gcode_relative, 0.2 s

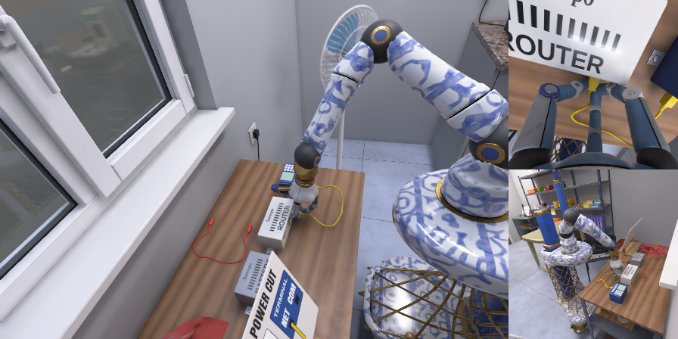R 496 15 38, 12 2 -99, -25 -97 -5, 8, tips 0 -15 145, 6 9 143, -4 8 143. Base. Camera 332 585 771, 36 -67 -65, -93 -34 -16

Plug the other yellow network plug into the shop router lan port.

G91 G1 X3.3 Y-0.1 Z0.9 A0.0 B0.0 C0.0 S32.5
